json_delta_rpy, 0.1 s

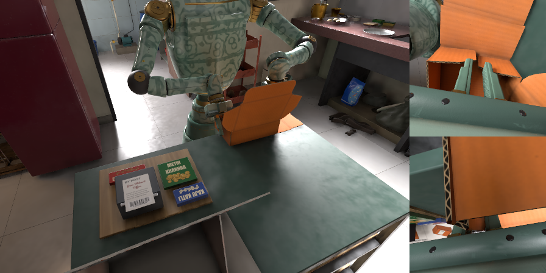R 461 -116 861, 69 -6 -73, 4 100 -4, 18. L 443 115 889, 2 1 -100, 100 -4 2, 18. Base. Camera 1114 -472 1412, -73 30 -61, 39 92 -2

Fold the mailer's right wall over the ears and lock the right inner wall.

{"right": {"position": {"x": 0.8, "y": 0.4, "z": -2.6}, "grip": 0.15}, "left": {"grip": 0.18}}
